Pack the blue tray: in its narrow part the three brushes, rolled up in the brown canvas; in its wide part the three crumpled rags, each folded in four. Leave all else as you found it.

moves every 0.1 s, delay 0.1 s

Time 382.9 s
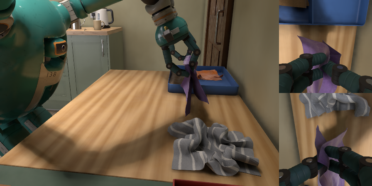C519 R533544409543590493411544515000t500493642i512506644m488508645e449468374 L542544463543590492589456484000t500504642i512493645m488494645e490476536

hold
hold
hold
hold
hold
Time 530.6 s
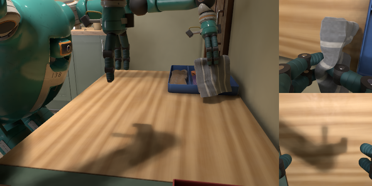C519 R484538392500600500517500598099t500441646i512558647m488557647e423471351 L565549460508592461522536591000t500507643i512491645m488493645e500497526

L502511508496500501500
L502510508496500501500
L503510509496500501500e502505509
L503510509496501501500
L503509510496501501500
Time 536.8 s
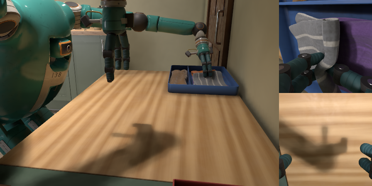C519 R484538392500600500517500598099t500441646i512558647m488557647e423471351 L576573507507580440520558579000t500507642i512491645m488493645e498516553

hold
L500500500
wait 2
L500500499t500481489i500518492m500516492
L499500497t500496498i500505498m500504498
L499499496t500507502i500496501m500494501
L500499498t500509503i500494501m500492502
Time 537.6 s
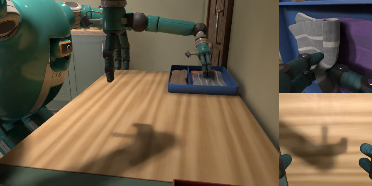C519 R484538392500600500517500598099t500441646i512558647m488557647e423471351 L575573507507580440519558579000t500508643i512491646m488492645e498516553

L500498498t500514503i500489501m500487502
Lt500507502i500495501m500494501
L500498499t500507500i500493500m500493500
L499498500
L499496502
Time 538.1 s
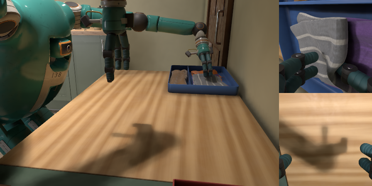C519 R484538392500600500517500598099t500441646i512558647m488557647e423471351 L575573506507580440519558579023t500521646i512481647m488481647e498516553

L500496504t500502500i500498500m500498500
L500494505
L500493507i500499500
L500491510
L500490511m500499500
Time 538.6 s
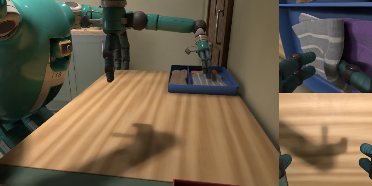C519 R484538392500600500517500598099t500441646i512558647m488557647e423471351 L575570509507580440519558579028t500523645i512478646m488478647e498515556

L500489510
L500490509
L499491508
L498491506
L497492503501500500500e498491508
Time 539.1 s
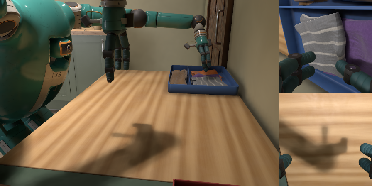C519 R484538392500600500517500598099t500441646i512558647m488557647e423471351 L575564514507580440520558579029t500524645i512478647m488477647e497512559

L497492501502500499500
L496493499504500499500
L495493499505499499500
L494493498506499499500
L494492498508499499500
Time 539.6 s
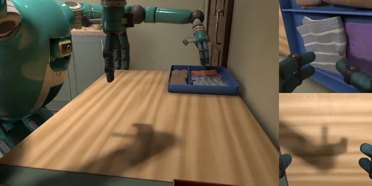C519 R484538392500600500517500598099t500441646i512558647m488557647e423471351 L573560514509583446520552583029t500524645i512478647m488477647e496507564

L492492496509499498500
L492493495510498498500
L491494495511498498500
L491493494512499497500
L490493492512499497500
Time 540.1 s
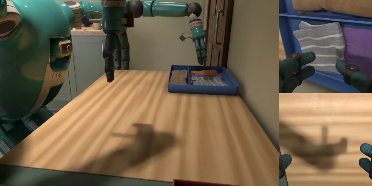C519 R484538392500600500517500598099t500441646i512558647m488557647e423471351 L569557512513592462519535592029t500524645i512478647m488477647e494500567

L490493491512498498500
L494496494508498498500
Le500494498
L500501501501500500500
hold
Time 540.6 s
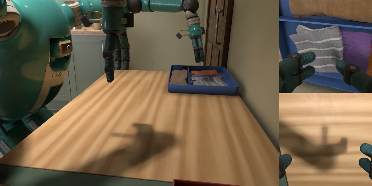C519 R484538392500600500517500598099t500441646i512558647m488557647e423471351 L566555510517595476518521596029t500524645i512478647m488477647e494494566

L500501499m500501500
L504505498502498500500t500496499i500503499m500503499
L510510496505496499500t500498500i500502500m500503500
L512513495506495498500t500495499i500504499m500504499
L512513496506494497500t500499500i500501500m500502500
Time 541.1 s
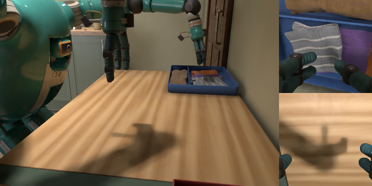C519 R484538392500600500517500598099t500441646i512558647m488557647e423471351 L568557509518596481515516598025t500521645i512479646m488479646e495495563

L511513498506494497500t500496499i500503499m500503499
L511512498506495497500t500489496i500508498m500509497
L509511497505496498500t500500501i500500501m500500501
L508511497504497499500t500494498i500505499m500505499
L507511498503497499500t500503503i500499502m500499502
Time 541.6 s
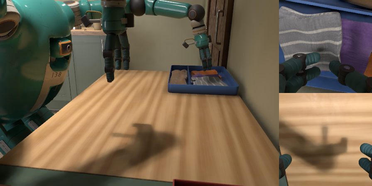C519 R484538392500600500517500598099t500441646i512558647m488557647e423471351 L574564507524597493506506600014t500515644i512484646m488485646e498497554

L505511499503497499500t500497499i500503499m500503499
L504511500502498499500t500488495i500510496m500510496
L504512501502498499500t500499500i500501500m500501500
L503512502502498500500t500495498i500504499m500504499
L503511503t500508504i500495503m500495503
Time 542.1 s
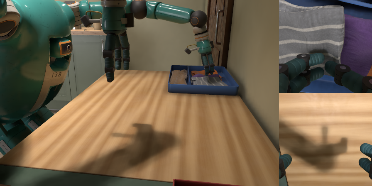C519 R484538392500600500517500598099t500441646i512558647m488557647e423471351 L577570507525597498502502600002t500509642i512489644m488490644e500501549

L503510504501499500500e501501495
L503509504501499500500e500501496
L502507503
L501507503500499500500m500499500
L501505502
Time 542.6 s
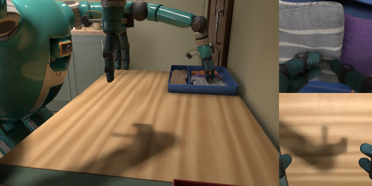C519 R484538392500600500517500598099t500441646i512558647m488557647e423471351 L578575509525597500500500600012t500515646i512486647m488486647e500503546

L501503501
hold
hold
hold
L499494500t500502500i500499500m500499500
L498488501t500504500i500498500m500497500
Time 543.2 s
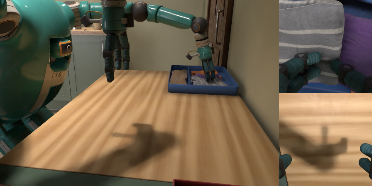C519 R484538392500600500517500598099t500441646i512558647m488557647e423471351 L578576510525597500499500600013t500515646i512486647m488486647e500504546

L497485501t500503500i500498500
L497485500t500502500i500497500m500497500
L496485500
L495486501t500503500i500496500m500496500
L494486501t500505500i500494500m500495500
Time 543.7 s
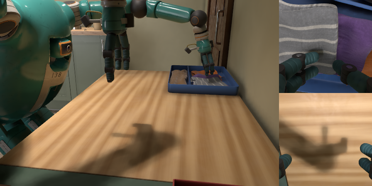C519 R484538392500600500517500598099t500441646i512558647m488557647e423471351 L576568510525597500499500600020t500519646i512482647m488482647e500499549

L493486501t500503500i500496500m500497500
L492486502t500508500i500492500m500492500
L490486502t500504500i500497500m500496500
L489486503500501501500t500510500i500490500m500490500
L487486503t500503500i500497500m500497500
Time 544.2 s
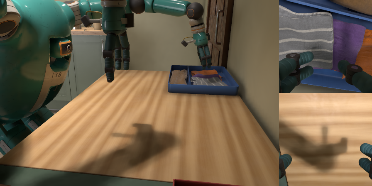C519 R484538392500600500517500598099t500441646i512558647m488557647e423471351 L572561511525597500500500600036t500527646i512474647m488474647e498494554

L485486503500502501500t500510500i500490500m500490500
Re500500500 L484485504t500503500i500497500m500497500e493486514
L483486504500502500500t500510500i500489500m500489500
L481486504t500503500i500497500m500496500
L479486505500502501500t500510500i500490500m500490500
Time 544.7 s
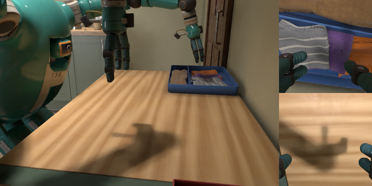C519 R484538392500600500517500598099t500441646i512558647m488557647e423471351 L563553513525597499503500600057t500538646i512464647m488464647e494488562

L478486505500502502500t500503500i500496500m500497500
L477486505500502502500t500510500i500489500m500489500
L476486505500503501500t500504500i500496500m500496500
L474486506500503501500t500511500i500489500m500489500e488488516
L473486507500503501500t500504500i500496500m500496500
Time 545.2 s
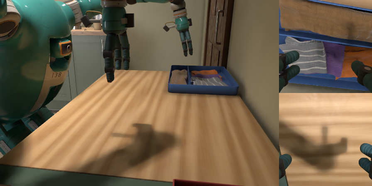C519 R484538392500600500517500598099t500441646i512558647m488557647e423471351 L551545515523597498507500600076t500547646i512454647m488454647e489483571

L472486507500503501500t500511499i500489499m500489499
L471486507500503501500t500504499i500496499m500496499
L469486507501503502500t500510500i500490500m500489500
L468486507501504502500t500503500i500499500m500498500
L467486508500504501500t500508500i500492500m500492500
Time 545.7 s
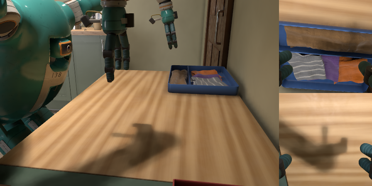C519 R484538392500600500517500598099t500441646i512558647m488557647e423471351 L535538519521598498513500599100t500559646i512442647m488442647e481479581

L468487508500503501500t500514500i500485500m500486500
L480492505500502502500i500486500
L493498502
hold
L501500500500500500500
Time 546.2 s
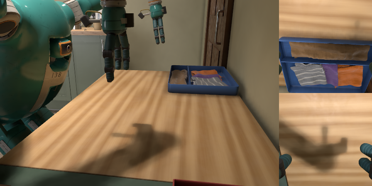C519 R484538392500600500517500598099t500441646i512558647m488557647e423471351 L524533522520598497517500599126t500574646i512427647m488427647e475477588

hold
L500500499
hold
hold
hold
hold
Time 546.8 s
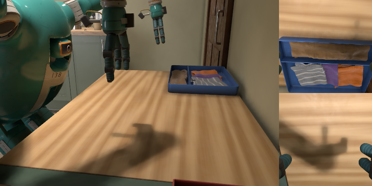C519 R484538392500600500517500598099t500441646i512558647m488557647e423471351 L524533521520598497517500599126t500574646i512427647m488427647e475477588

hold
hold
hold
hold
hold
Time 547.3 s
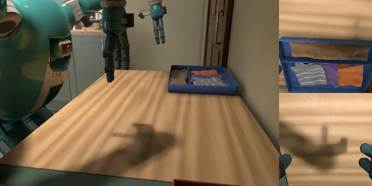C519 R484538392500600500517500598099t500441646i512558647m488557647e423471351 L524533521520598497517500599126t500574646i512427647m488427647e475477588

done
